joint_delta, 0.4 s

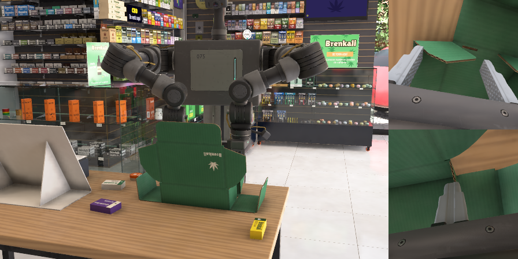R joints 94 10 -120 108 -67 -33 13, 541 -111 91, 49 -4 -87, -9 -100 0, 0. L joints 93 17 -114 110 -67 -4 86, 450 132 83, 0 0 -100, 100 -9 0, 82. Torso joints 787. Base. Camera 1849 252 494, -96 -19 -18, -20 98 -1

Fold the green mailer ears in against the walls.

R487504495480518498474500 L507487507421497540457500 T499 B500500500
